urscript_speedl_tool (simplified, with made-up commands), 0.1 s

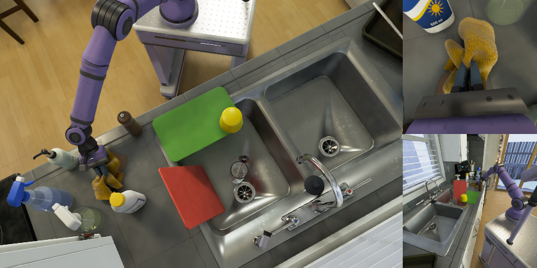R -443 1162 174, 28 67 -68, -92 -1 -39, 8. Camera 1399, -5 96 27, 100 5 0

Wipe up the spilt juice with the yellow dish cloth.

speedl(in_tool([0.000, 0.000, 0.000, 0.00, 0.00, 0.00]), a=5)
rq_move(243)
